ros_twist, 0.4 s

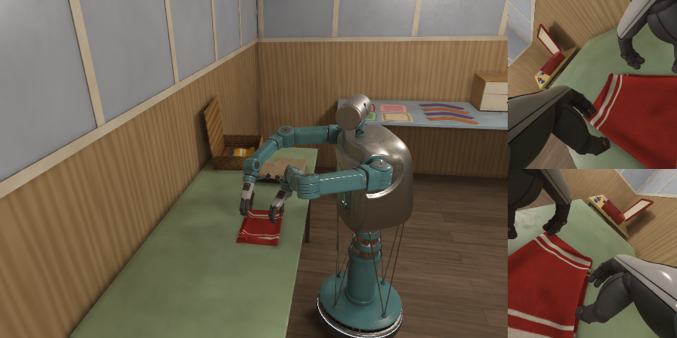R 608 -8 76, -1 0 -100, 44 90 0, 52, tips 15 13 125, 21 80 125, 4 81 125. L 477 81 79, 1 -1 -100, -64 -76 0, 52, tips 15 -13 124, 21 -80 125, 4 -80 125. Base. Camera 671 1556 1040, -6 -90 -43, -100 8 -3

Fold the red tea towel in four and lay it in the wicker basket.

right_twist: {linear: {x: -0.022, y: 0.053, z: -0.067}, angular: {x: 0.01, y: 0.04, z: 0.55}}
right_gripper: {position: 0.052}
right_thumb: {thumb_x: 0.000, thumb_y: 0.000, thumb_z: 0.000}
right_index: {index_x: 0.000, index_y: 0.000, index_z: 0.000}
right_middle: {middle_x: 0.000, middle_y: 0.000, middle_z: 0.000}
left_twist: {linear: {x: -0.045, y: -0.060, z: -0.054}, angular: {x: -0.02, y: -0.04, z: 0.45}}
left_gripper: {position: 0.052}
left_thumb: {thumb_x: 0.000, thumb_y: 0.000, thumb_z: 0.000}
left_index: {index_x: 0.000, index_y: 0.000, index_z: 0.000}
left_middle: {middle_x: 0.000, middle_y: 0.000, middle_z: 0.000}
cmd_vel: {linear: {x: 0.000, y: 0.000}, angular: {z: 0.000}}
